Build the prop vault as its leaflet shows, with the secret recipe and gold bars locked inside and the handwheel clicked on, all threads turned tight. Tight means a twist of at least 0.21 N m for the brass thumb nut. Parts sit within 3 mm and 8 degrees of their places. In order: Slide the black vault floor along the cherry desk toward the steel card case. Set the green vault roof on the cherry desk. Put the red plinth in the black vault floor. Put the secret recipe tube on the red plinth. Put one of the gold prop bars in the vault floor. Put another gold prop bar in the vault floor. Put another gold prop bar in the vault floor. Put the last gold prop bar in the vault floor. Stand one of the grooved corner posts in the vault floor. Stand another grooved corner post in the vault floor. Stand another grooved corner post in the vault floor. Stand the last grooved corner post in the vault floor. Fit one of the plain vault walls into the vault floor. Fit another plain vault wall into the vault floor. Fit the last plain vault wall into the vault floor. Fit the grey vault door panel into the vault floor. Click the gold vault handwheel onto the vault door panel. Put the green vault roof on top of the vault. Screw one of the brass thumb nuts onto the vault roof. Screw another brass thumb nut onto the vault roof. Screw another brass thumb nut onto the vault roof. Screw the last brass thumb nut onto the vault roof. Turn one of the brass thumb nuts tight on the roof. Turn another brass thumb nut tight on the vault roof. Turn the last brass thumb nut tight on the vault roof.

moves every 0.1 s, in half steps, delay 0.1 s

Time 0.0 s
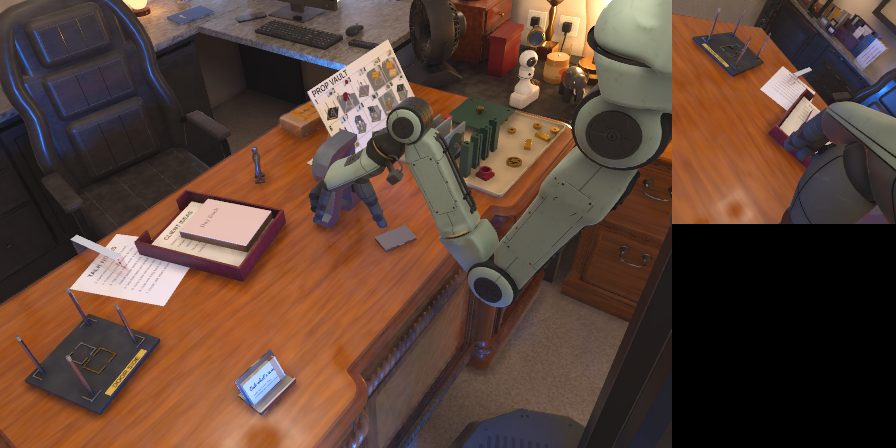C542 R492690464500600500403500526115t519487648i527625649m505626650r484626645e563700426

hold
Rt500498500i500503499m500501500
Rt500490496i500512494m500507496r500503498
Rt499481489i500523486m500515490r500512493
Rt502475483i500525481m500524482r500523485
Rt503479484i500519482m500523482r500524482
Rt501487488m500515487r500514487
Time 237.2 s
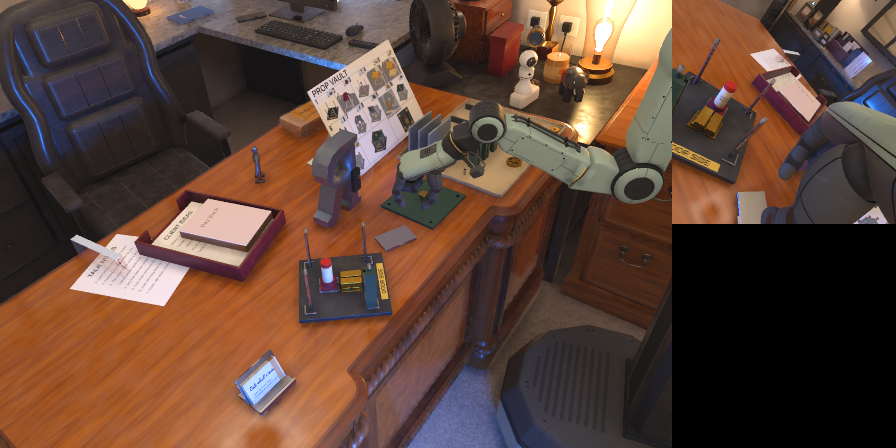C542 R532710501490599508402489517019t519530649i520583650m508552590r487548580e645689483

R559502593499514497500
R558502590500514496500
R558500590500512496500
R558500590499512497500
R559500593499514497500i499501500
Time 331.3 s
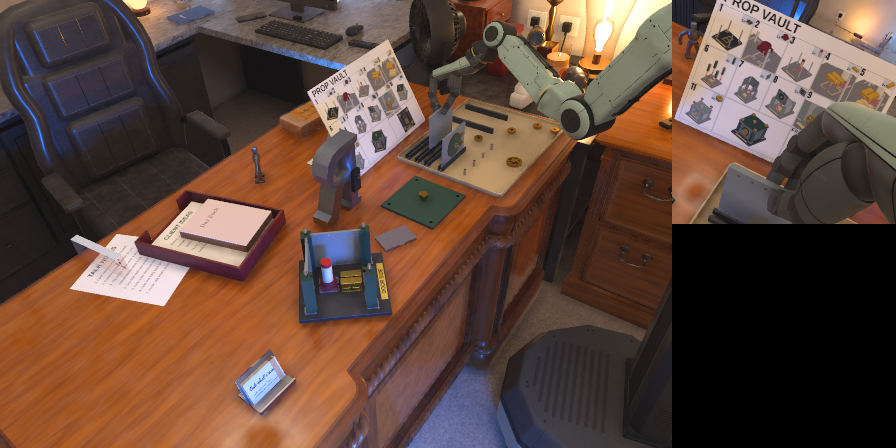C542 R563710608484597482424500565000t519546648i531565650m507565650r487551568e634676527

R498404495497500501500
R495422484497502501500
R491444470496504503500
R487466448495506504500
R484482428495508504500
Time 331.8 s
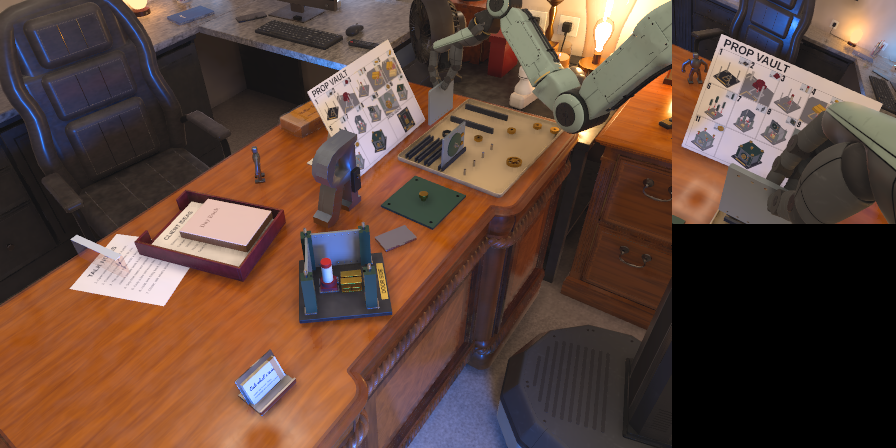C542 R561687603482596481426499567000t519546648i531565650m507565650r487552568e631674530

R479492412496510507500
R478498402495512509500
R476500396493514508500
R475500398493514508500
R475500398495512509500
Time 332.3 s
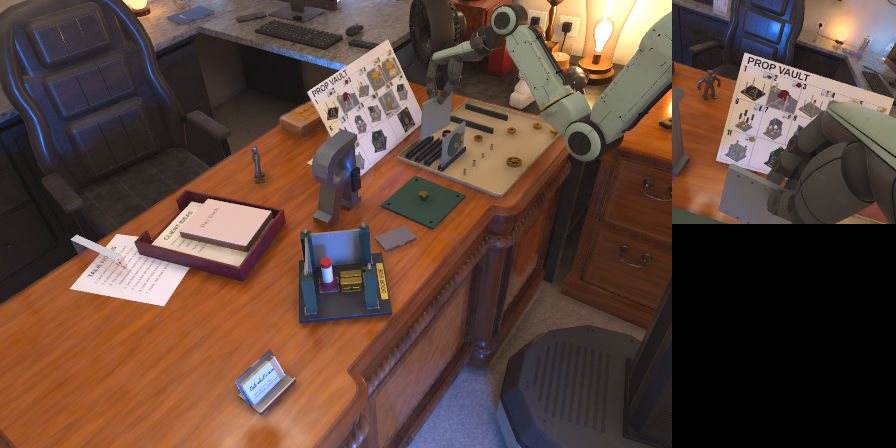C542 R555686577473594480434497575000t519546648i531565650m507565650r487552568e634682513

R475500398495512509500
R473500399493512508500
R470500400494512506500
R466500400495512504500
R463498400494514503500
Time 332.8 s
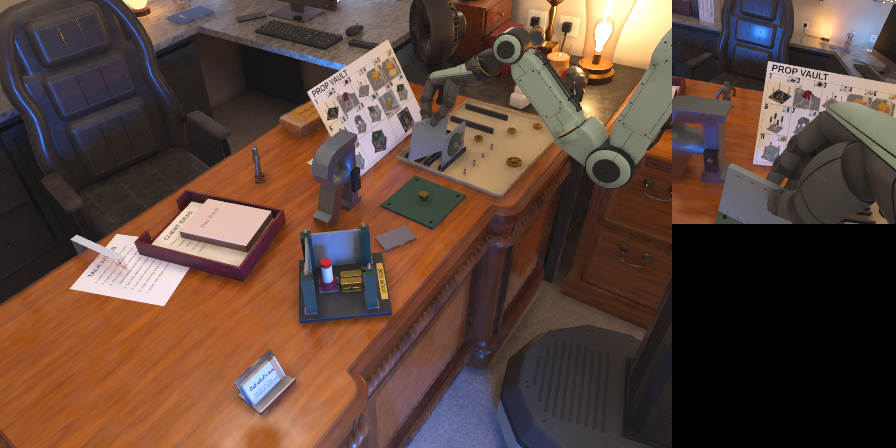C542 R546686550464591481444495583000t519546648i531565650m507565650r487552568e640687495

R459498403493514501500
R456500406492512498500
R450500407493512496500
R447500408492512493500
R444498411490512493500
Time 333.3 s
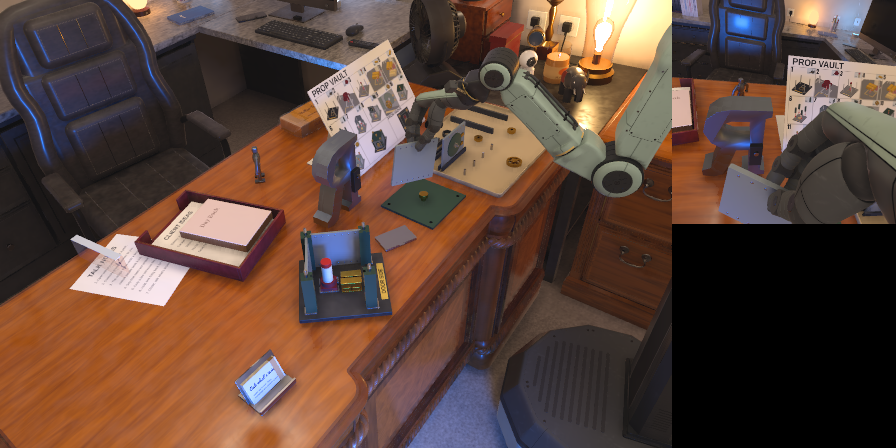C542 R534686523462591481456501590000t519546648i531565650m507565650r487552568e638688487

R440498413489512492500
R436498416488512489500t502526489i497486494
R435498417488512489500
R432496420486512488500
R431496422484512487500
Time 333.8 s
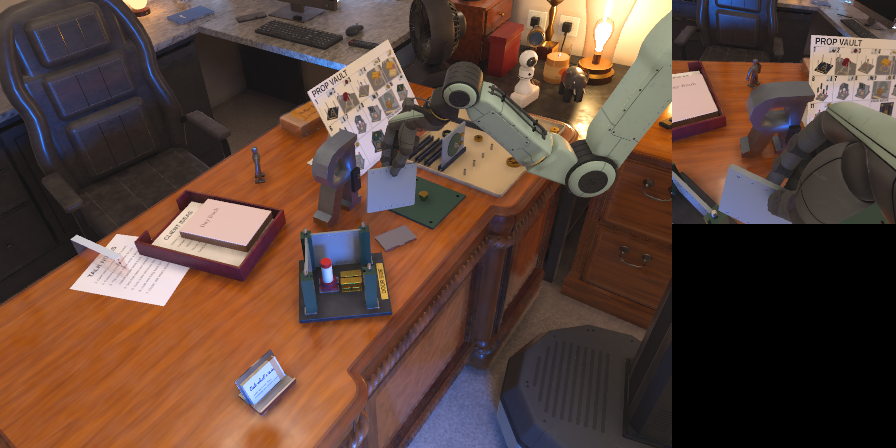C542 R516686500468592476469514594000t519546648i530565650m507565650r487552568e620683483

R430498424483512486500
R430498424483514486500
R429496425482514488500
R429498425481514490500
R435502431482514491500
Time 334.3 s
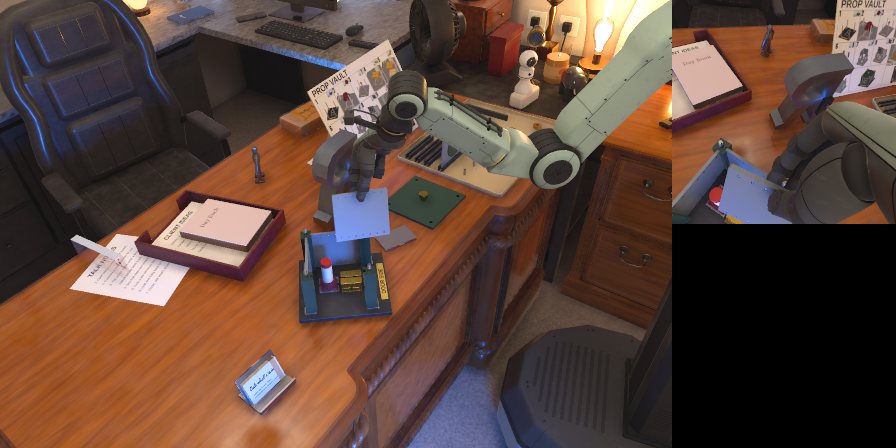C542 R499686480475591466483530594000t519546648i530565650m507565650r487552568e596670477

R441506436484514491500
R455518453487510495500
R471530469490506497500
R485534485494504499500
R493530496
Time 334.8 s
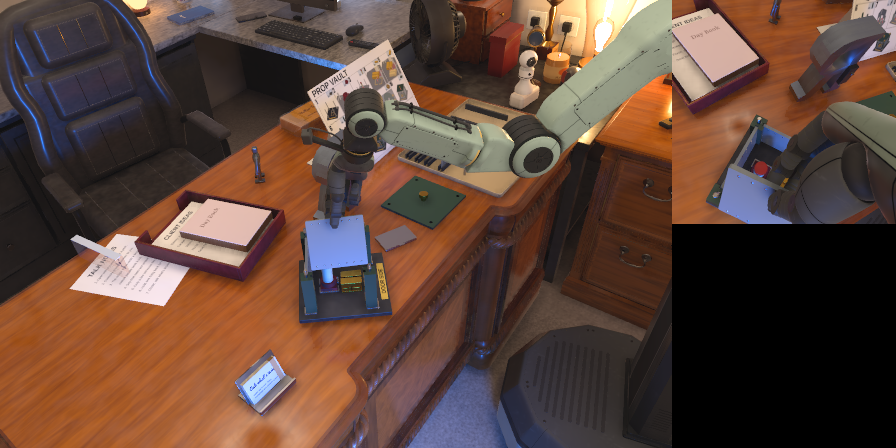C542 R484691464478587457496544590000t519546648i530565650m507565650r487552568e582658472

R499518502
hold
R502498501
hold
hold
hold
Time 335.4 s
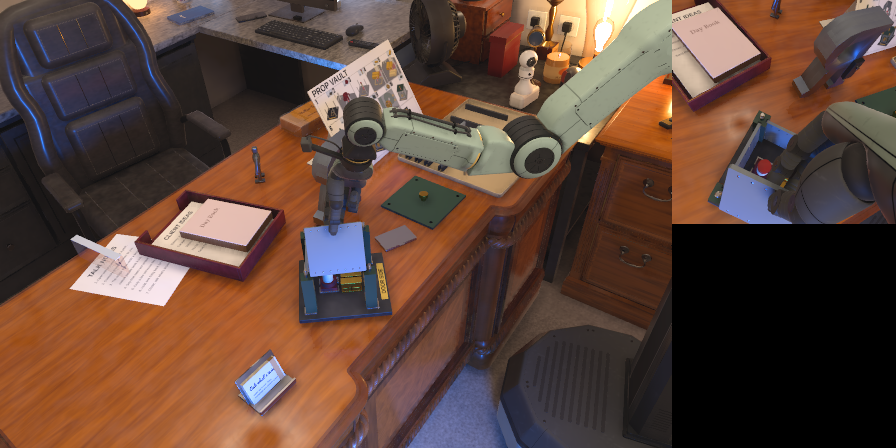C542 R483694464477587456496544590000t519546648i530565650m507565650r487552568e583659472

R502504505
R501508510499502502500
R501510512
R500508509
R500506504
R499504502
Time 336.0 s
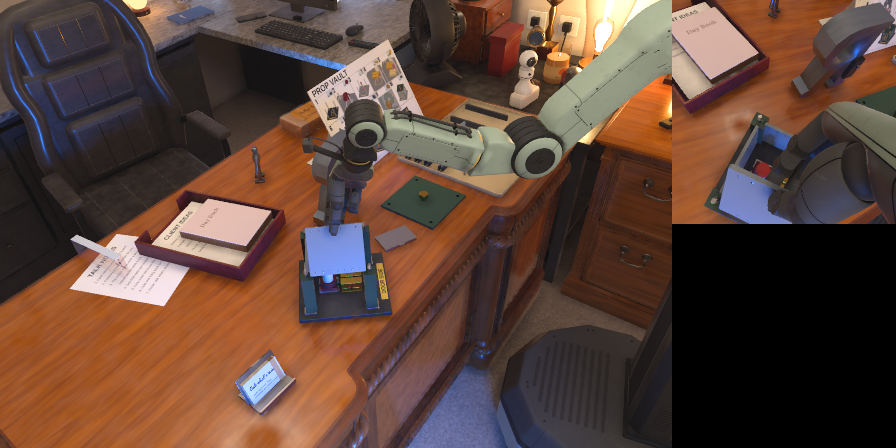C542 R483697466476587456497544590000t519546648i530565650m507565650r487552568e584660473

R500504504500502500500
R500504509
R501504510
R500502509
hold
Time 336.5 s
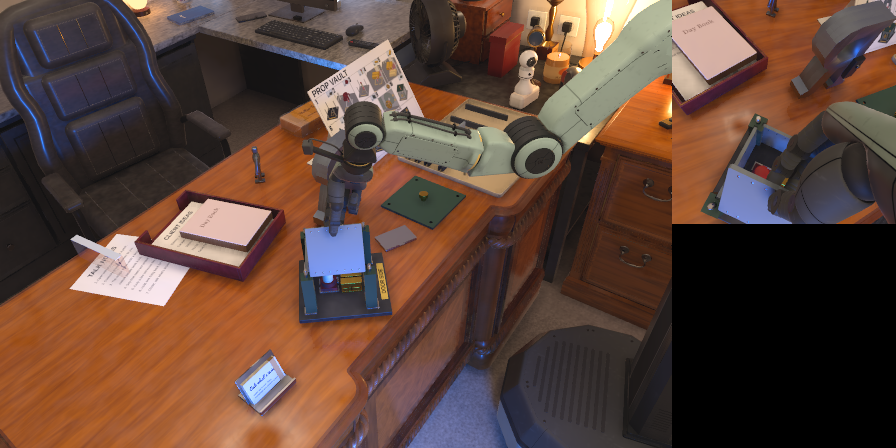C542 R483698468476587456497544590000t519546648i530565650m507565650r487552568e584660473

R501498503
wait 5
R501498503
Rt502525490i497485494
hold
hold
R499500502
hold
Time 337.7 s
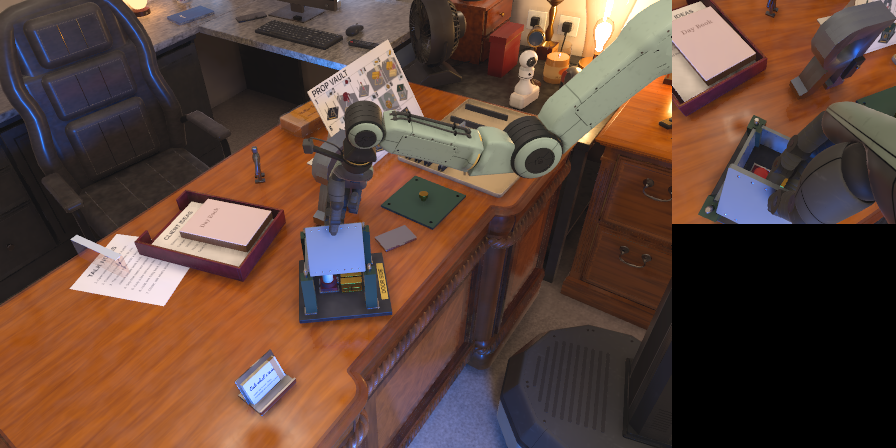C542 R483698468476587456497545590000t519546648i530565650m507565650r487552568e584660474

R499498493509498500500
R501494485518498501500
R502492479522500501500
R502494476522500501500
R503496474522500501500
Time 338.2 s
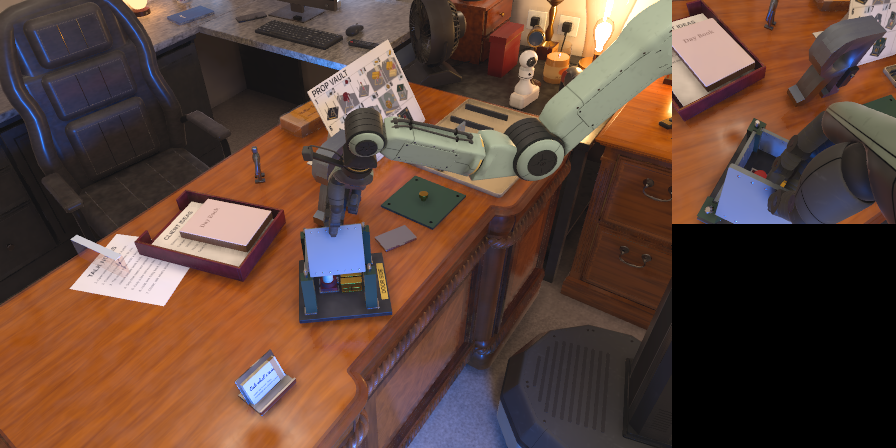C542 R483698466476591466497535594000t519546648i530565650m507565650r487552568e584660470

R503496474524500502500
R501498473526500503500
R502500471527500501500
R503502470527500501500
R502504471524498502500
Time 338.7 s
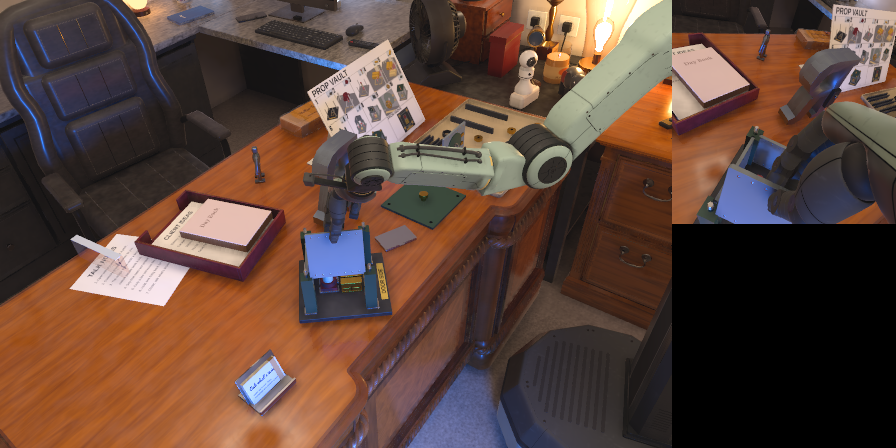C542 R483697460475596487497512599000t519546648i530565650m507565650r487552568e584657460

R500504475522500501500
R500500479520500502500
R501498489
hold
R502498501500500500500
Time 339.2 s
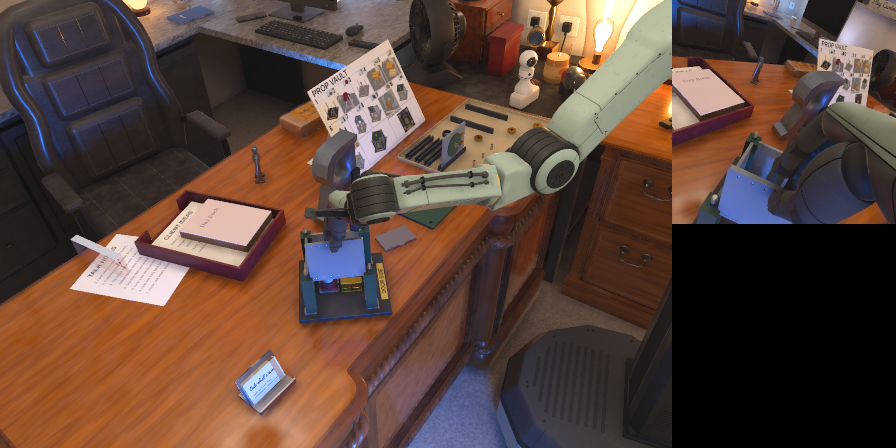C542 R483698455474596505496494600000t519546648i530565650m507565650r487552568e583654453

hold
R500500500
R502510501500502500500
R502524501499504502500
R502536501
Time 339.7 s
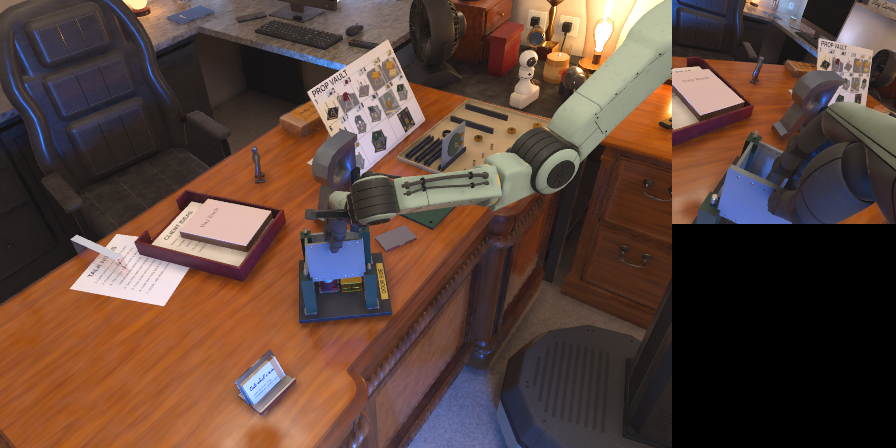C542 R484699455474596505497494600000t519546648i530565650m507565650r487552568e583654453

R502542501
R502546501
R500550500
R500552500
R502550501
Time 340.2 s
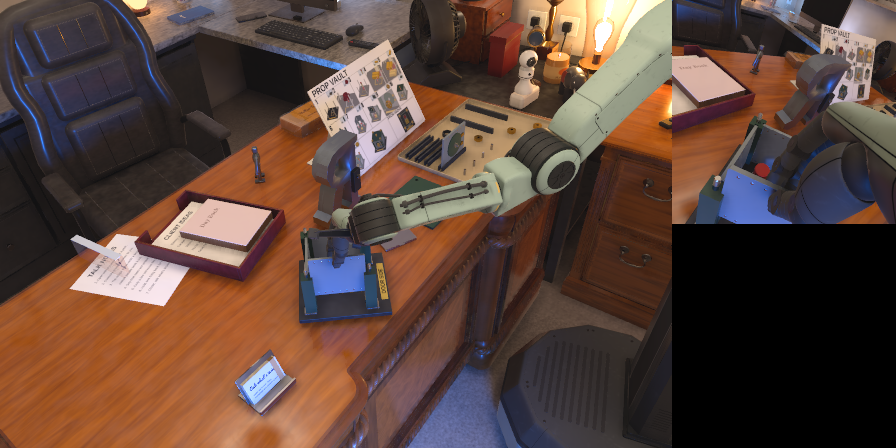C542 R484711455474596505498494600000t519546648i530565650m507565650r487552568e584655453

R502538501
R502526501
R500516500
R500512500
R500506500
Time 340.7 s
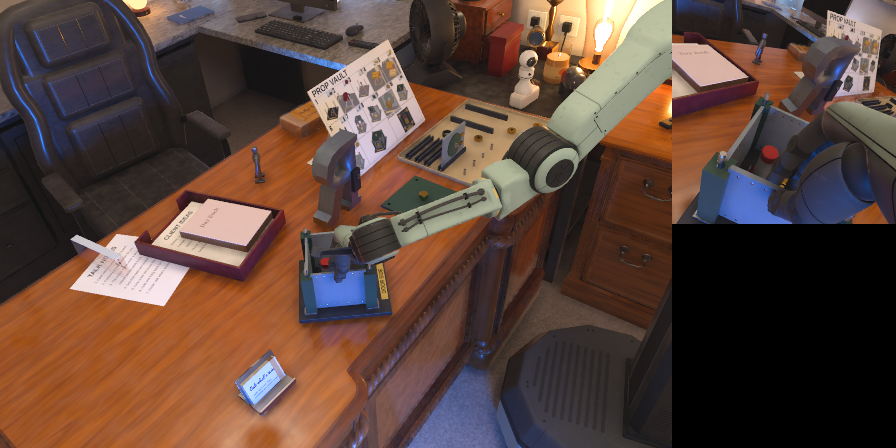C542 R484721455474596505498494600000t519546648i530565650m507565650r487552568e582653453

hold
Ri497485493m500487494
hold
Rt501519493i497488495m500490496
R500500500t500507498i499496499m500497499
Rt499500500i500501500m499500500
Rt500499500m499501499
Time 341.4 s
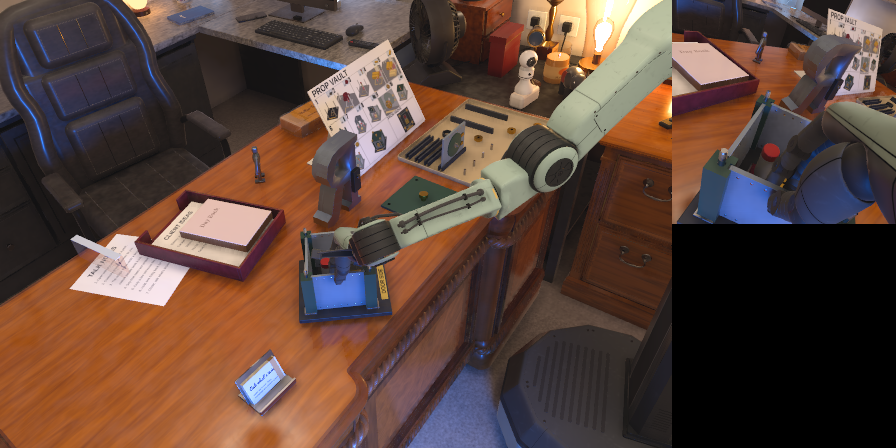C542 R484722455474596505498494600001t519545649i530565650m508565650r487552568e582653452

Ri500501499m499501499
Rt500500499i500501500m500501499
Rt500498499i500503500m500503500
Rt501495500i500507500m500506500r500499503
Rt501495500i500506500m501505500r500499506
Rt501498500i500504500r500499506
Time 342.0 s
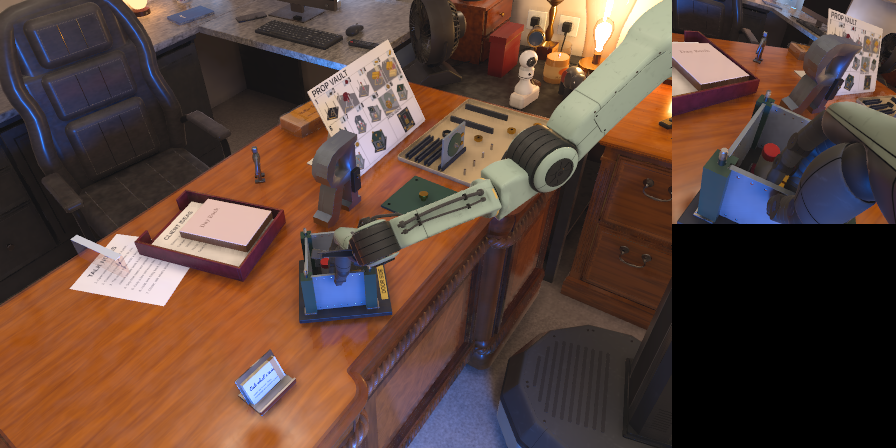C542 R484722455474596505498494600009t518541648i531569650m507570650r487552568e582653452

R500498500r500499506
R500486500t500501500r500498505
R500474500r500498505
R503470504
R509470509
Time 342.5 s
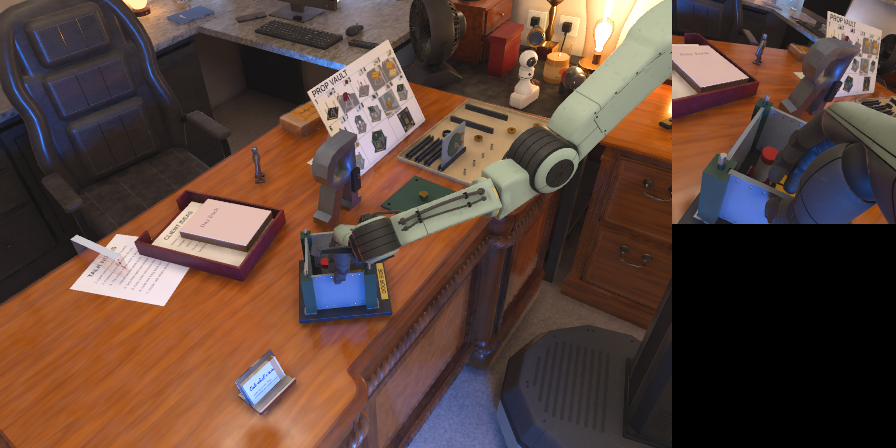C542 R484719455473596505498494600014t519539648i531573650m508573650r487549578e583654453

R518472521501496498500
R529474531501494498500
R539478541501492498500
R550486550500490496500
R555492557500490496500
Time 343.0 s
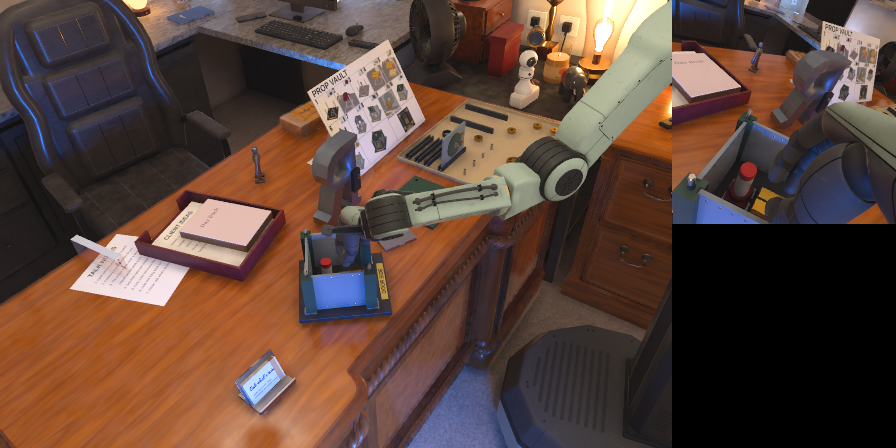C542 R490712461474597504494494600014t519539648i531573650m508573650r487548579e592664458

R561496565500488496500
R568498573500486496500
R574500578500486496500
R575502579500486496500
R575502579501486494500
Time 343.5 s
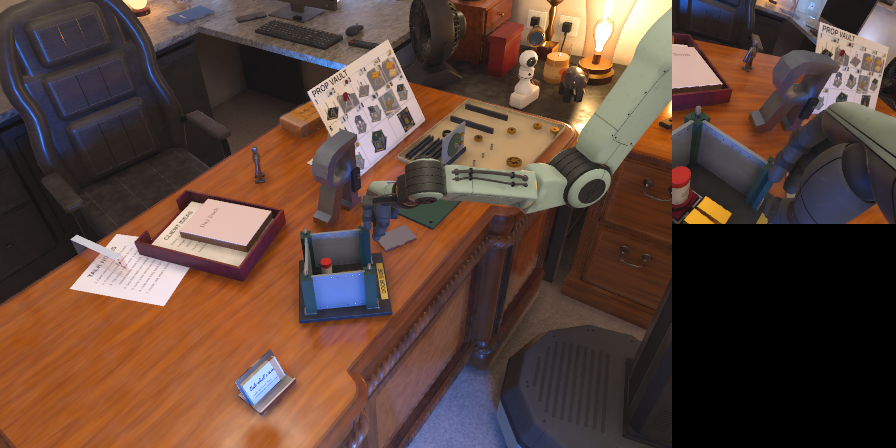C542 R508710479478597500481495598014t519539648i531573650m508573650r487548579e611679470

R575502579501486494500
R570500581503486495500
R569500583503486495500
R565500585501486494500
R563502589501486494500
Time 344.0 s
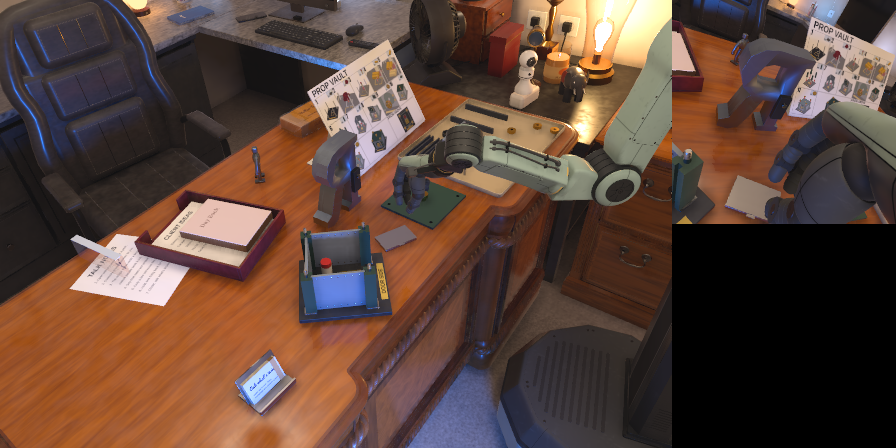C542 R528710501483598498468496594014t519540648i531573650m508573650r487548579e632687480

R558500590503486495500
R555500591502486496500
R553500592502486496500
R552500594503486495500
R547500598503486495500
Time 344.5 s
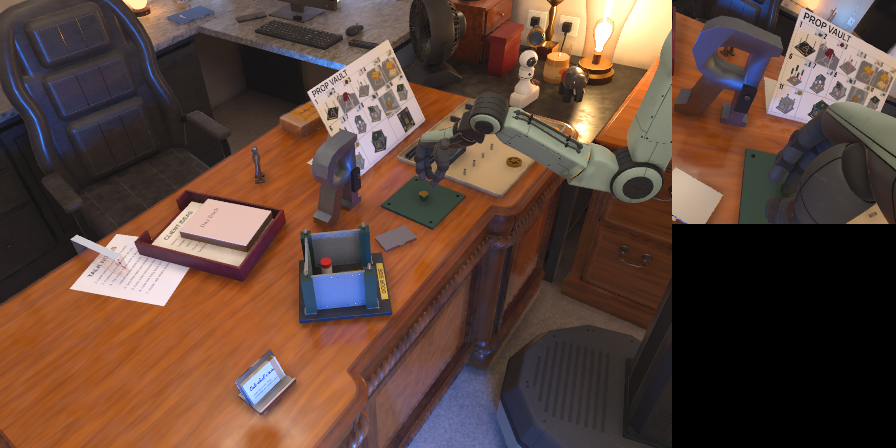C542 R545710525487599496454498589014t519539648i531573650m508573650r487548579e646689483

R542500600503486495500t500499500m500501500
R540500599505486496500
R536500601505486496500
R534500602505486496500
R532500601505486496500
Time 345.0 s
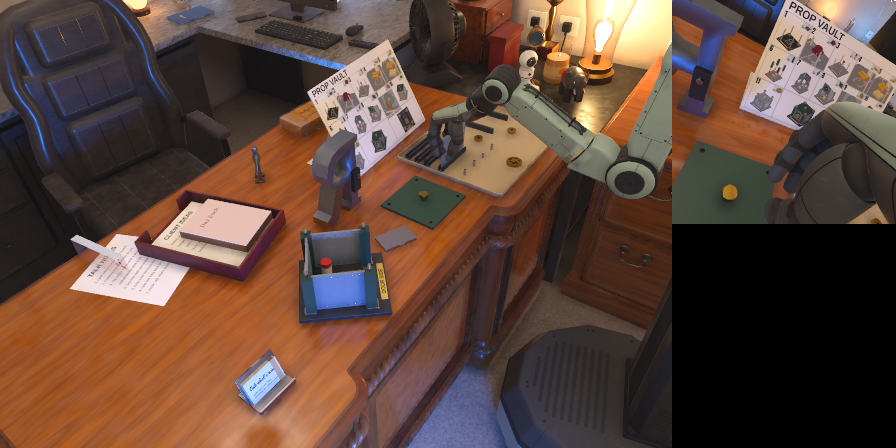C542 R557710553493600496442499581015t519539648i531573650m508574650r487548579e647689487

R532500601503486495500
R532500601503486495500i500501500
R531500598505486496500
R529502593505488496500
R527504585504490497500
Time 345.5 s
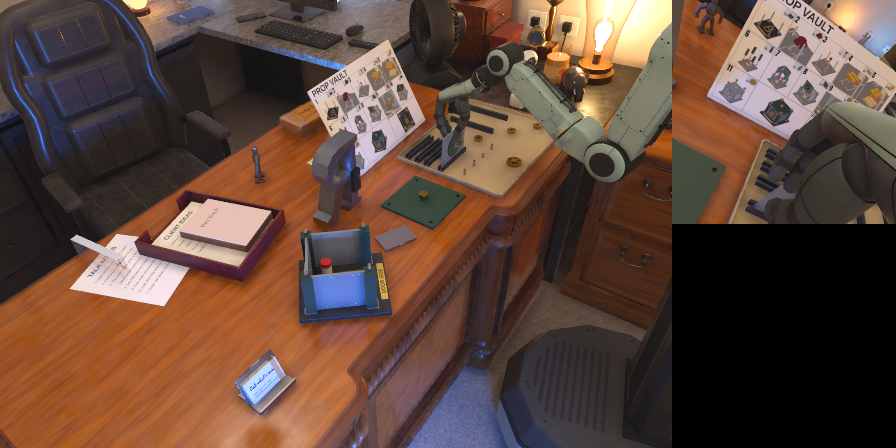C542 R566711581497600498430500572016t519539648i531574650m508574650r487548579e641686500

R524508577504490497500
R519512558504492497500
R512516536503496499500
R505512516
hold
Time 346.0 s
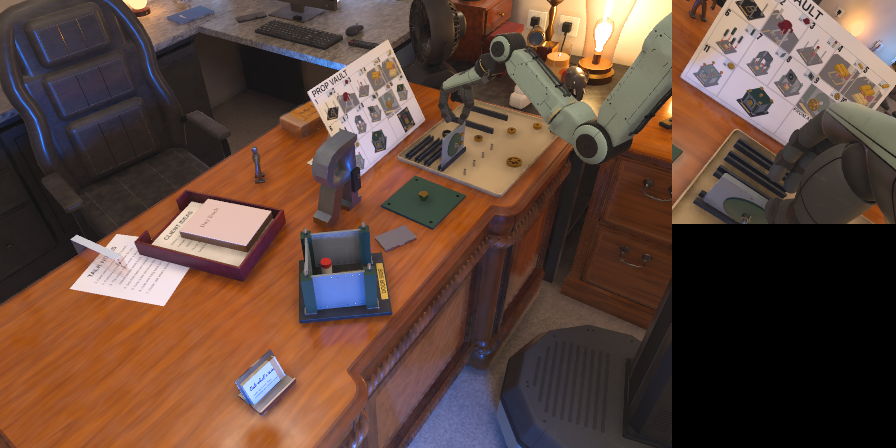C542 R572713598500600500425500566016t519539648i531574650m508574650r487548579e638683511

R500500500
hold
hold
R498510499500498500500
R496524500
